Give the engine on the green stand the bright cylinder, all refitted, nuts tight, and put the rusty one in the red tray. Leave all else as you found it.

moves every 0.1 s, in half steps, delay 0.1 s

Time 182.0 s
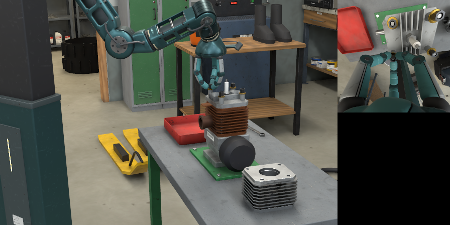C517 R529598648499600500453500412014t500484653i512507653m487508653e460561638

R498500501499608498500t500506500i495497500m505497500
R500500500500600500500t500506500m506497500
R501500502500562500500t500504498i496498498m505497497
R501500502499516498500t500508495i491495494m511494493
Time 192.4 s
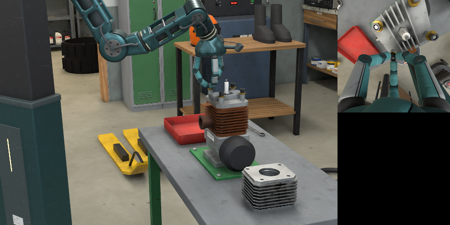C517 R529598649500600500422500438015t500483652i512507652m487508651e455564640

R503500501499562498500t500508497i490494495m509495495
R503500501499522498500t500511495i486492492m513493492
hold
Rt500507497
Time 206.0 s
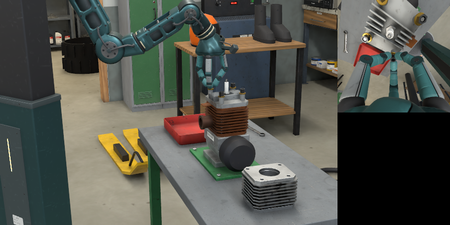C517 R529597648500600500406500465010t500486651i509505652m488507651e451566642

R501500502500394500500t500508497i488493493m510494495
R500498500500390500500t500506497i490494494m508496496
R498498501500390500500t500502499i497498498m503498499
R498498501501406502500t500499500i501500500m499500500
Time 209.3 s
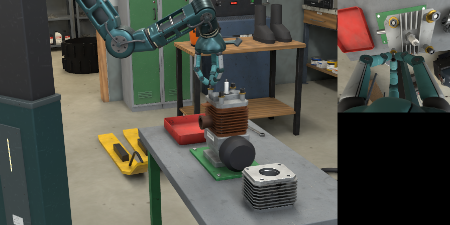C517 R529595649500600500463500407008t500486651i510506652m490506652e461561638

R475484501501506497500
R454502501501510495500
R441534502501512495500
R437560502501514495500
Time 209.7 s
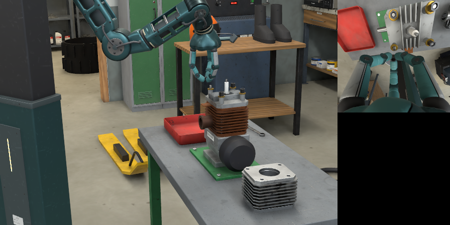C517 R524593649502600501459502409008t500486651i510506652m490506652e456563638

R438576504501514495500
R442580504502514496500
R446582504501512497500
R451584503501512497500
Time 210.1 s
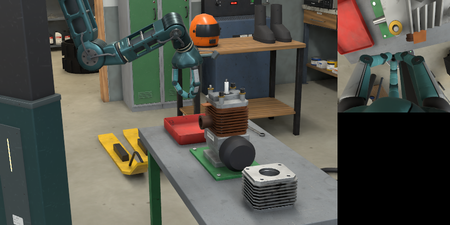C517 R511608650506600502450505414008t500486651i510506652m490506652e436571640

R455588506501512497500
R457590506499512498500
R464592505498512501500
R473592505500512504500
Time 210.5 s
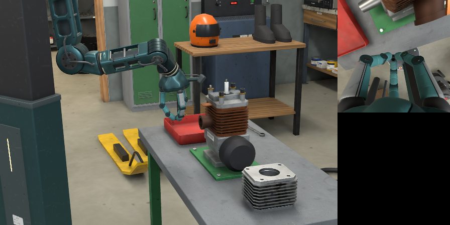C517 R501628651508600501442506419008t500486651i510506652m490506652e420573642

R484592505500512507500
R493590504500512507500
R497574502500510507500
R498554501499508505500
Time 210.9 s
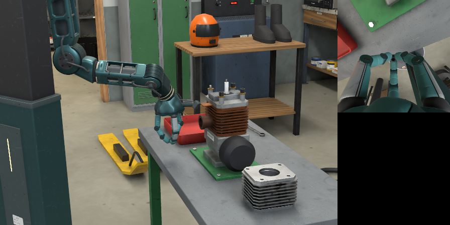C517 R496648652503600500435502424008t500486651i510506652m490506652e420573642

R500540500499504503500i485492491m514493492
R500530500t500506497i489494493m510495494
R500516500t500502499i496498498m504498498
Rt500499500i501500500m499500500
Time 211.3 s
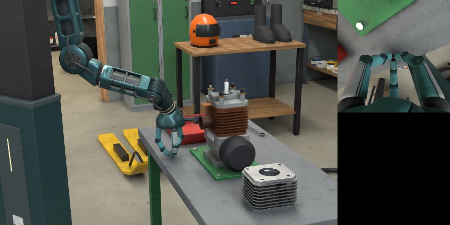C517 R496658652500600500432500427008t500486651i510506652m489506652e424573642

Rt500499500
Rt500498500i501501500m499501500
Rt500498500i502501500m498501500
Rt500495500i505503499m495503499
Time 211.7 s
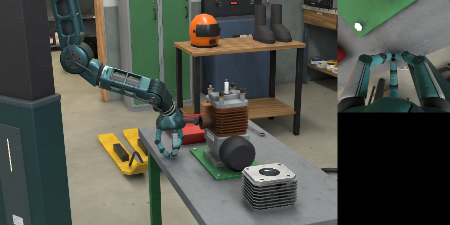C517 R496659652500600500432500427012t500485651i511507652m488507652e424573642

Rt500495501i506504500m495503500
Rt500497501
hold
hold
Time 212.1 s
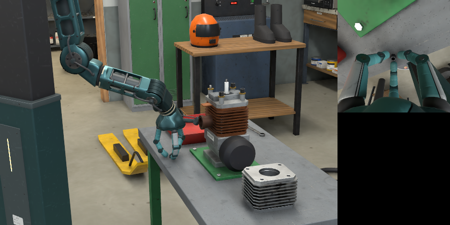C517 R496659652500600500432500427023t500479652i517510652m483510652e424573642

hold
R501480502t500499500
R501458506499500498500
R502436515498498492500
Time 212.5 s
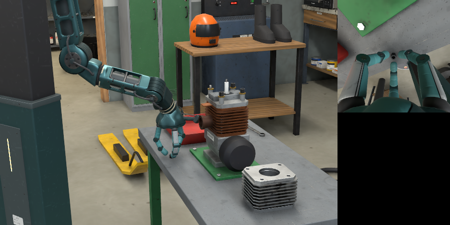C517 R496656652500600500432500427025t500479652i518510652m482510652e424573642

R504422523497496490500
R512412528495496491500
R522408529495498491500t500502500i499499500m501500500
R531410526497498495500i497498499m502499499
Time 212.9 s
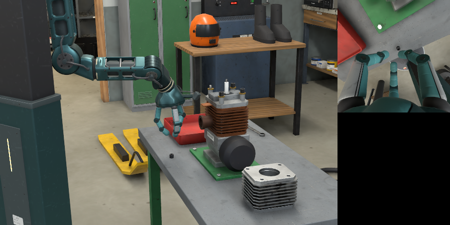C517 R498638657508600497434503425025t500479652i518510652m482510652e417573642

R544412523t500505498i492495497m507496497
R553414520500500500500t500500501i499500500m501500500
R557418515498502501500t500504499i496497498m505497498
R560420511t500499501i504502502m497502502
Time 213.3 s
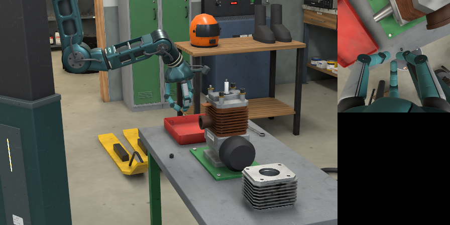C517 R508619662509599496434503425017t500481652i514508651m486508651e424573643

R564422506499502503500
R569426499500502504500
R573432490502502503500
R577440478503502505500
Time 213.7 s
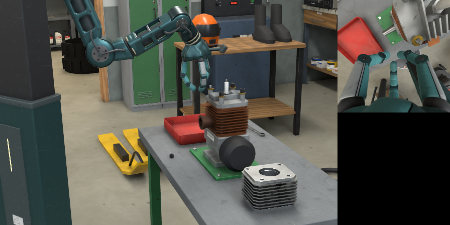C517 R523602662507600495433501426021t500481652i516509652m484509652e443569645

R581450469503502505500
R582468461503502505500
R578484459504502507500
R560504467506502506500
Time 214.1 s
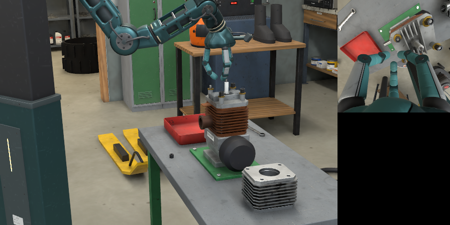C517 R540593655502600498432500427022t500481652i517510653m484509652e463559643

R539520479504502502500
R518528492
R504526500
R498518501
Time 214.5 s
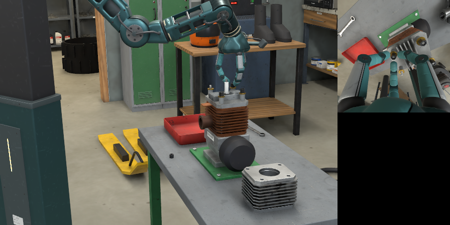C517 R548597651500600500431500428022t500481652i517510653m484510652e471553641

hold
hold
hold
Rt500504500i496497500m504498500
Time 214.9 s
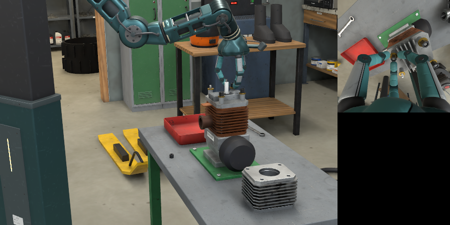C517 R548599651500600500431500428022t500481652i517510653m484510652e471554641

hold
Rt500505500i495497500m504498500
R500500500500496500500t500504500i495497500m504497500
R500500500500468500500t500504500i495497500m504497500
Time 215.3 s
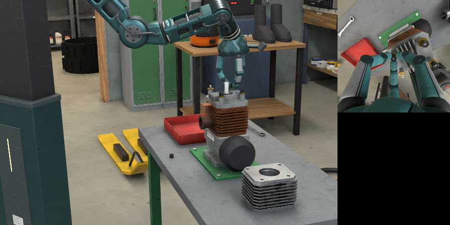C517 R548598651500600500431500427012t500486652i512507653m487507653e471554641

R500500500500440500500t500501500i498499499m501499499
R500500500501428502500t500505498i493496496m507496496
R500500500501426502500t500505497
R500500500500424500500t500502499i498499499m502499499
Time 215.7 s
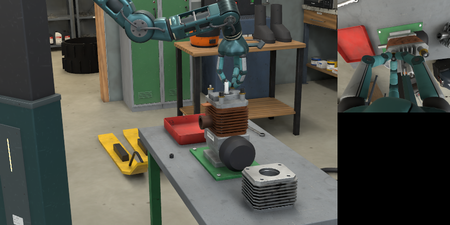C517 R548598651500600500469500405010t500487653i511506653m488507653e476549639

R500500500502438499500t500499501i501501501m499501501
R500500500500502500500t500498501i502501501m498501501
R499500498500572500500t500497500i502501500m498501500
R499500498500604500500t500497500i503502500m498501500
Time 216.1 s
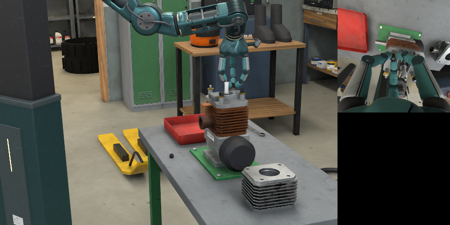C517 R548599651500600500486500401013t500485654i512507654m487508653e481544638

R498500501500608500500t500503499i495497499m504497499
R499500503500608500500t500502499m506497499
R499500503500602500500i494496499m503498499
R501500502501564497500t500504498i496498497m504497497
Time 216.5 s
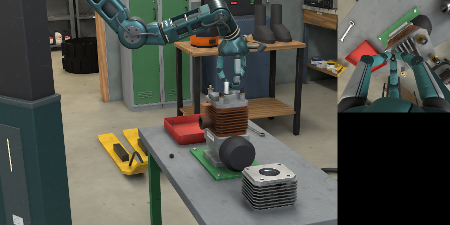C517 R547599651499600500418500443011t500485653i510506654m488507654e470554641

R502500503499514498500t500509496i491495494m510494494
R501500502500458500500t500512495i485491490m515491491
R501498502500412500500t500512495i484491490m516491491
R500498500500394500500t500511495
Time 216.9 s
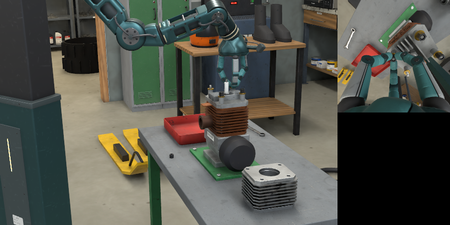C517 R548599651500600500421500439008t500487652i510506653m489506652e468556642

R500498500500392500500t500508496i488493493m512493493
R500498500500390500500t500503499i496498498m504498498
R500498500500406500500t500499500i501500500m499500500
R500498500501482502500t500499500m499501500
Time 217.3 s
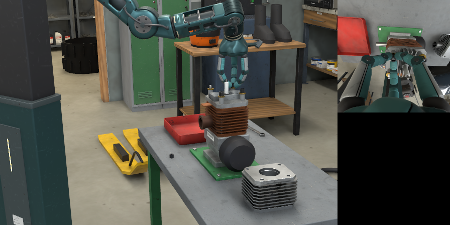C517 R548599651500600500490500400009t500487653i510506653m488507653e478546638

R500500500501564502500t500498500i501501500m499501500
R497500499500602500500t500498499i502501499m499501499
R497500499499610498500t500501500i496498500m501499500
R498500501499610498500t500501500
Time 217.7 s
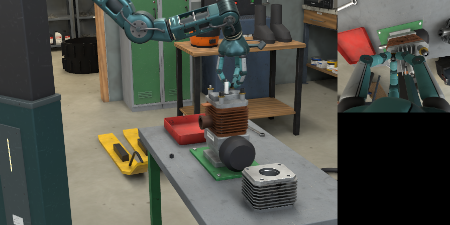C517 R548598651499600500448500415014t500484652i512507653m486508653e475550639

R499500503500602500500t500499500i495497500m501500500
R501500502502562499500t500503498i496497496m505497497
R502500503500514500500t500508496i490494493m510494494
R499500503498458501500t500512495i485491489m515491491
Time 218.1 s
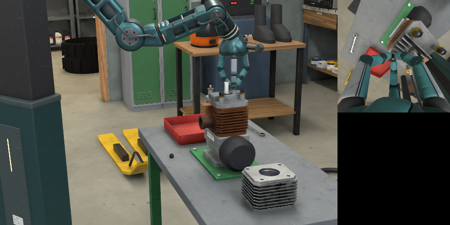C517 R548599651500600501409500458010t500486652i510506653m487507652e467556643

R499498503500414500500t500508497i487492492m513493493
R500498500502394499500t500509496i485492491m513493493
R500498500502390499500t500507497i488493493m510494494
R500498500500392500500t500502499i496498498m504498498
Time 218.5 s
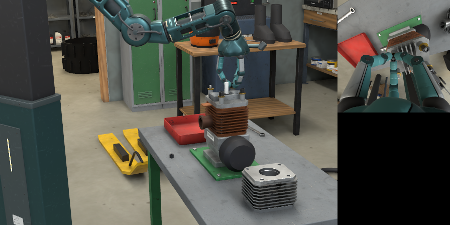C517 R548599651500600500452500412008t500487651i509505652m489507652e473552640

R498498501500406500500t500499500i501500500m499500500
R498498501500482500500t500499500i501501500
R500500500500564500500t500498500i501501500m499501500
R497500499500602500500t500498500i502501500m498501500
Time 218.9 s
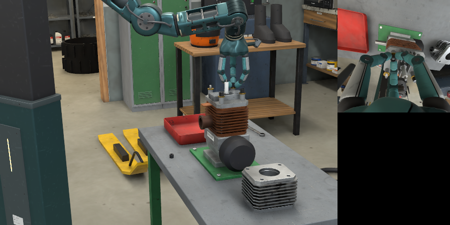C517 R548599651500600500485500401012t500485652i511506653m487508652e481544638

R497498499500610500500i497498499m499500500
R498500501500608500500i498499499m501500500
R501500502500600500500t500505498i492496496m507496497
R501500502501564497500t500509497i488493493m512493494
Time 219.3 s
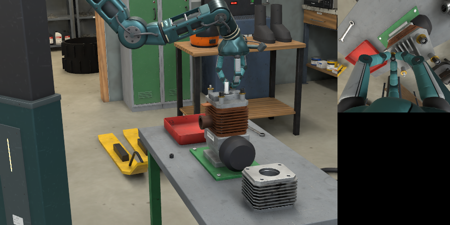C517 R547598651499600500418500442013t500484652i511506653m487508652e470554641

R501500502499516498500t500511495i485491490m514492491
R501500502498458501500m513492492
R501500502500412500500t500508496i486492491
R501498502500394500500
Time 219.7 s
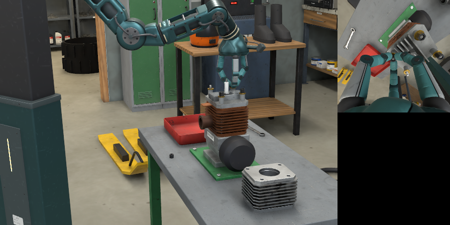C517 R548599651500600500421500439008t500487651i509505652m489506651e468555642

R501498502500392500500t500506497i489494494m510495495
R500500500500390500500t500502499i496498498m503498498
R498498501502406499500t500499500i501500500m499500500
R498498501503482501500t500499500i501501500
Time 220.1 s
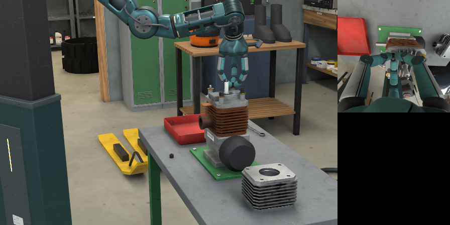C517 R548598651500600500490500401010t500486651i510506652m488507651e479546638

R500500500501564502500t500498500i501501500m499501500
R499500498498602501500
R498500501499610498500t500498501i498499500m499501501
R498500501499608498500t500498501i496498500
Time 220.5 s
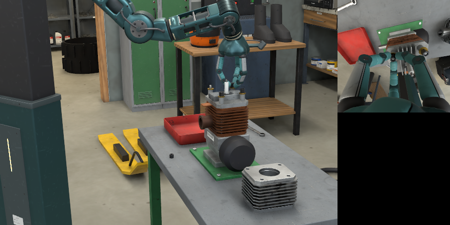C517 R548598651499600500447500415014t500484651i512507652m486508652e475550639

R499500503500600500500i499500500
R502500503502564499500t500504498i495497496m505497497
R501500502499514498500t500509496i489494493m511494494
R498500501498458501500t500511495i485491490m514492492
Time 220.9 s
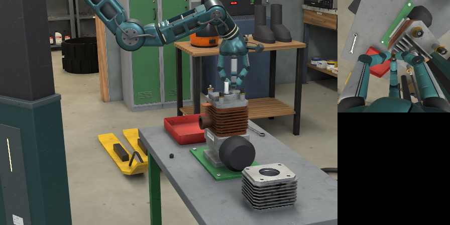C517 R548598651500600501409500458012t500485651i511506652m487507651e468556643

R500498500500414500500
R500498500500394500500t500506497i487493492m510494494
R500498500500390500500t500505498i490494495m508495496
R500498500502390499500t500502499i497498498m503498498
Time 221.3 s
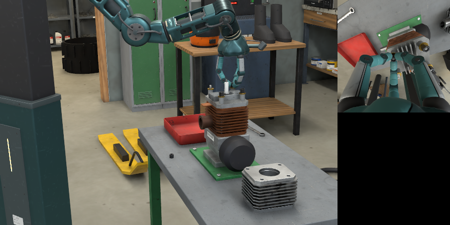C517 R548599651500600499452499412008t500487650i510506652m489506651e473552640

R500498500502406499500t500499500i501500500m499500500
R500498500500484500500t500499500
R500498500500566500500t500499500i501500500m499500500
R497500499500602500500
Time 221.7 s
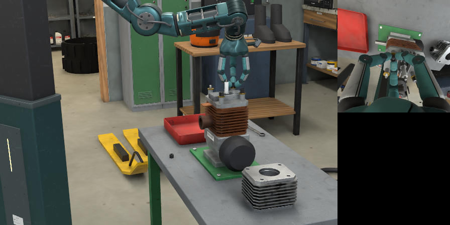C517 R548598651500600500485500401012t500485651i511506652m487507651e481544638

R498500501500608500500t500497502i498499501m498501501
R500500500500610500500t500500501i497498499m501499500
R501500502500600500500t500505498i491495495m508496496
R501500502501562497500t500510495i487492491m513492493
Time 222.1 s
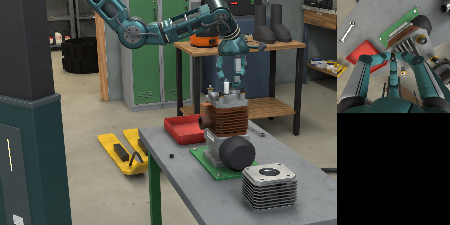C517 R548598651500600500418500443013t500484652i511506652m487508652e470554641

Rt500509495i487492491m513493492
R501498502500502500500t500507497m512493493
hold
R501498502500492500500
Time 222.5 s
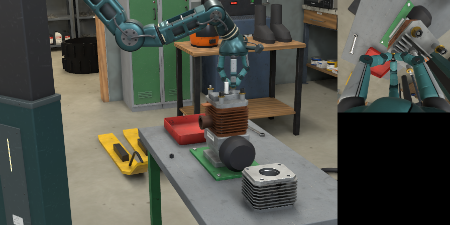C517 R548598651500600501409500459008t500487650i509505651m488507651e467556643

R501498502500454500500
R501498502498414501500
R501498502500396500500
R500498500502392499500t500505497i491495494m509495495
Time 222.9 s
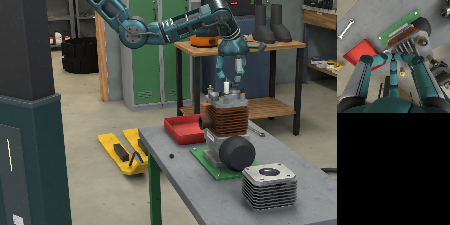C517 R548599651500600499435499424008t500487651i509505651m488507651e470554641

R498498501500390500500t500502499i497498498m503498498
R498498501500406500500t500499500i501500500m499500500
R498498501500482500500t500499500m499501500
R500498500500564500500t500498500i501500500m499501500
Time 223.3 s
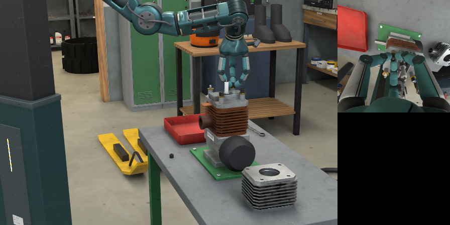C517 R548598651500600500499500400011t500486651i511506652m487507651e481544638

R497500499500602500500t500499500
R497500499500610500500t500497501i499500501m498501501
R498500501500610500500i500500501
R501500502502600499500t500503499i494497497m504497498
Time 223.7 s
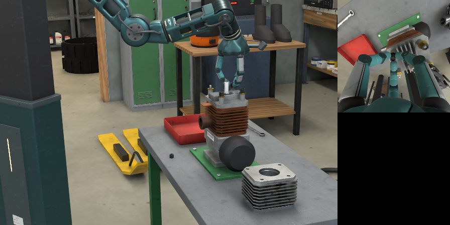C517 R547598651499600500431499428015t500483652i511507652m486508652e472552640

R501500502501562497500t500509496i489494493m511494494
R499500503499514498500t500511495i486492491m514492492
R499500503500458500500m512493494
R501498502500414500500t500503499i492495496m507496497
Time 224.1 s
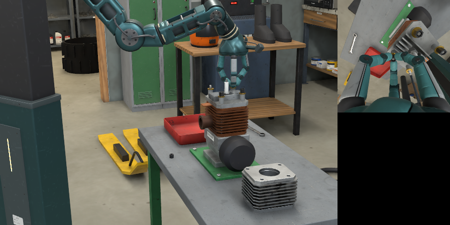C517 R548598651500600500412500453008t500487650i510506651m489507650e467556643

R501498502500394500500i491495495
R500500500500390500500i493496496m506497497
R500500500500392500500t500502499i497498498m502499498
R498498501500406500500t500500499i501500500m500500499
